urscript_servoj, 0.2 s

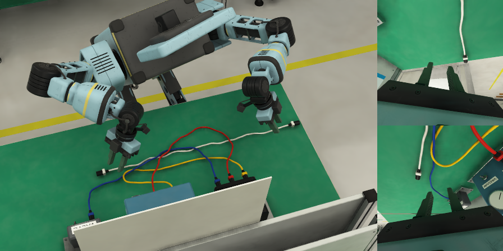R joints 17 134 37 113 104 -91 114, 499 -379 124, 17 -44 -88, 94 35 1, 36. L joints 158 24 -100 83 -93 100 -83, 642 187 130, 35 33 -88, -69 73 0, 36. Torso joints 191. Base. Camera 1422 -661 1712, -49 30 -82, 51 86 1
servoj([0.2925, 2.3473, 0.6444, 1.9703, 1.8068, -1.5865, 1.9971]) # right
rq_move(172) # right
servoj([2.7591, 0.4254, -1.7420, 1.4529, -1.6251, 1.7473, -1.4423]) # left
rq_move(172) # left
set_torso([0.191])
set_base([0.000, 0.000, 0.0000])

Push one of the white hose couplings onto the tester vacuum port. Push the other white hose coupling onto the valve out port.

servoj([0.3238, 2.3319, 0.5947, 2.0048, 1.8321, -1.6333, 2.1362]) # right
servoj([2.7610, 0.4856, -1.7620, 1.4811, -1.6257, 1.7950, -1.3367]) # left
set_base([0.000, 0.000, 0.0003])
